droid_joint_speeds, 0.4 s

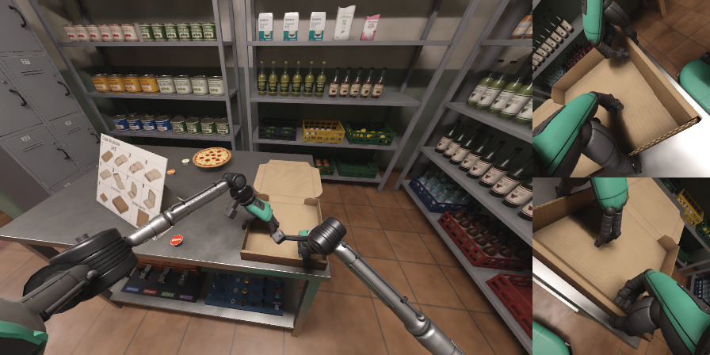R joints 20 25 -43 114 15 -90 44, 397 -69 879, -21 -2 -98, 97 8 -21, 17, tips 15 27 126, 22 60 125, 3 59 123, -10 41 62, -21 40 56. L joints 49 28 -55 76 74 -74 -56, 492 89 874, 0 16 -99, -1 99 16, 87, tips 15 5 124, 25 -98 125, 7 -95 124, -10 -40 65, -21 -40 58. Torso joints 347. Base. Head 7 35. Camera 102 11 1418, 79 10 -61, 12 -99 0

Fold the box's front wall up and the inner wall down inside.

[0.13, -0.12, 0.04, -0.19, 0.18, -0.20, -0.07, 0.95, 0.000, -0.030, 0.004, 0.002, 0.019, 0.007, -0.002, 0.021, 0.009, 0.000, 0.000, 0.000, 0.000, 0.000, 0.000, 0.00, 0.00, 0.00, -0.01, 0.00, 0.00, -0.01, 0.10, 0.000, 0.000, 0.000, 0.000, 0.000, 0.000, 0.000, 0.000, 0.000, 0.000, 0.000, 0.000, 0.000, 0.000, 0.000, 0.000, 0.000, 0.000, 0.000, 0.00, 0.00]
